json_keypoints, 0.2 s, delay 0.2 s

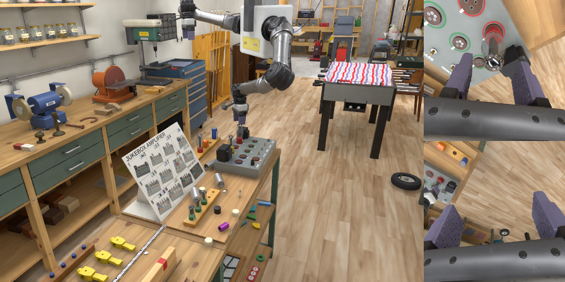R 415 -170 627, 0 0 -100, 0 -100 0, 94. L 265 222 205, 1 0 -100, -1 -100 0, 55. Base. Camera 988 1691 808, -32 -86 -41, -93 36 -2
{"right": {"points": [415.2, -170.3, 747.2, 415.1, -113.2, 627.2, 415.1, -227.2, 627.1]}, "left": {"points": [263.6, 221.8, 324.7, 264.9, 184.1, 204.8, 265.8, 259.2, 204.7]}, "base": [0.0, 0.0, 0.000]}

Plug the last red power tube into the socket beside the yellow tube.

{"right": {"points": [415.5, -170.3, 747.1, 415.4, -113.3, 627.1, 415.4, -227.3, 627.1]}, "left": {"points": [362.0, 194.7, 339.7, 368.4, 157.8, 219.6, 356.0, 232.0, 219.7]}, "base": [-0.1, -0.1, 0.000]}
